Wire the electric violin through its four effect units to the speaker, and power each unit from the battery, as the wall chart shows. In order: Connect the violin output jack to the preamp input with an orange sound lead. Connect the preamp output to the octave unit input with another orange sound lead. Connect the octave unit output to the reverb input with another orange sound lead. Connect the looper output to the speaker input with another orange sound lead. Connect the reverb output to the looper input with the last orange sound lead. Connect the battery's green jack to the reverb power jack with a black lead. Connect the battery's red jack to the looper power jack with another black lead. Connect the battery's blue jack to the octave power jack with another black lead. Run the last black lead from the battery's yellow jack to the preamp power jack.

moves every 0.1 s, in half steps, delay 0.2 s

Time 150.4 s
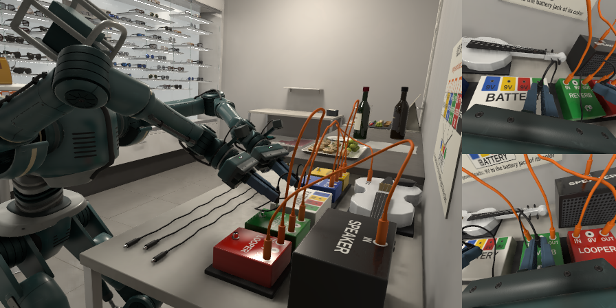C512 R530564420581550468464500407009e441503387 L546565450562550440430500428010e487522553

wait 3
R512504495e503500505 L511502491e505492486
R525508490e507506507 L521504479
R539514484e512518508 L532508467
R547518480e515526508 L536512462
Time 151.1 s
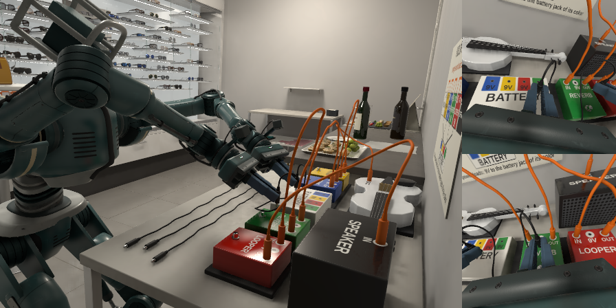C512 R531564420581550469464500407009e442503387 L546565449562550440430500428010e487521552

R540518485 L534512468
R526516491 L526512477
R511518497 L513516488
R504520498 L504518496
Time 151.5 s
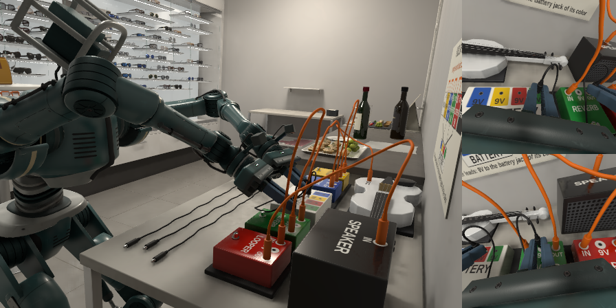C512 R540567417580550469464500407009e444507389 L553567442562550440430500428010e490522543

R500520500 L500520500
R500518500 L499520501
R500520500 L500520500
R499524499 L500524500501500499500
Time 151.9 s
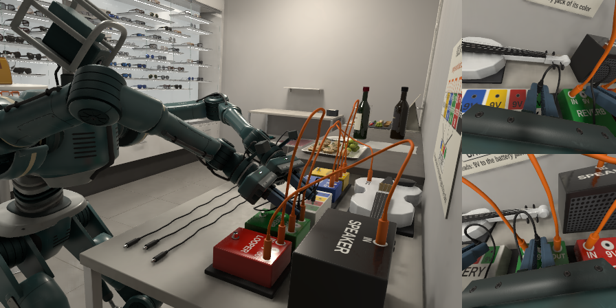C512 R542571416581550469464500407009e446511389 L555571440562550440430500428010e491525540

R500530500 L500528500
R500536500 L500536500
R500540500 L501540501e502510494
R500542500 L501542501
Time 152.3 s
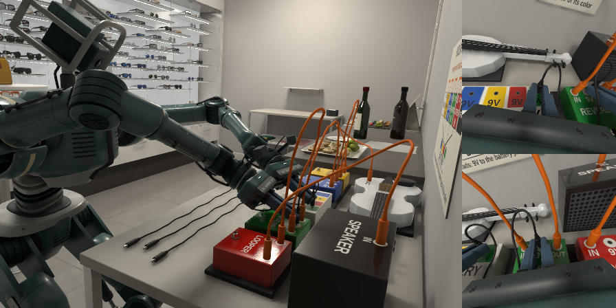C512 R542574416582548468464500407009e447513389 L555573440563548439431501428010e491528541

R500534500
hold
L501534501
hold
